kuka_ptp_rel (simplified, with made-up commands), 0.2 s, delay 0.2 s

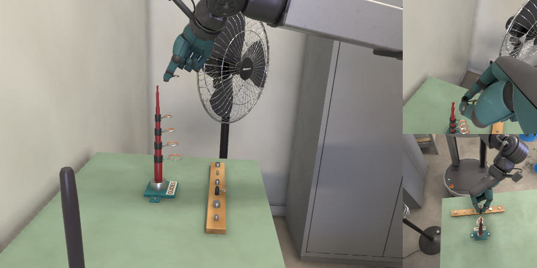R joints -26 100 234 -43 -83 113, 818 221 290, 49 10 -87, 21 -98 0, 0, tips 16 40 122, 16 61 122, 7 32 70, -8 29 64, -17 31 57. Torso joints 577. Camera 561 912 404, 24 -92 -32, -96 -26 3

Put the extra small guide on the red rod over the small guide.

PTP_REL {A1 0.17, A2 0.03, A3 5.4, A4 0.49, A5 -0.12, A6 -0.23}
